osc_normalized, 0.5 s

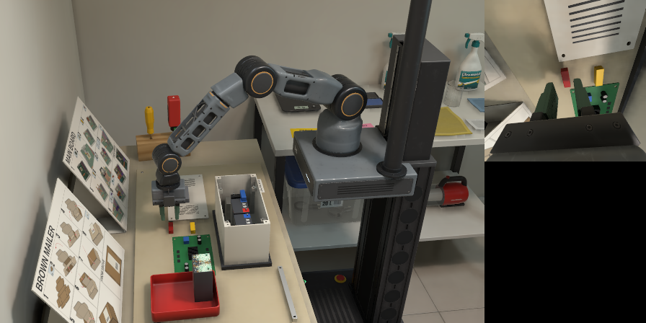R 601 146 871, 0 0 -100, -100 -1 0, 30. Base. Camera 595 1575 1920, -12 -84 -52, -99 13 2

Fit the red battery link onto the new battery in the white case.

[0.001, -0.002, -0.045, 0.000, 0.000, 0.000, 0.36, 0.000, 0.000, 0.000]
